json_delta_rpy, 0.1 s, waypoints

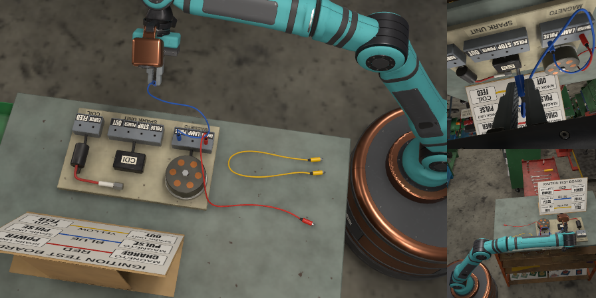R 863 369 186, -20 63 -75, -95 -30 -1, 10. Base. Camera 414 952 1436, 15 -36 -92, -90 -43 1

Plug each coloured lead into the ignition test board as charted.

{"arm": {"position": {"x": -10.4, "y": 40.9, "z": -66.3}, "rotation": {"roll": 17.5, "pitch": 5.8, "yaw": 9.3}, "grip": 0.00}, "base": {"forward": 0.2, "left": -0.3, "turn_left": 0.0}}
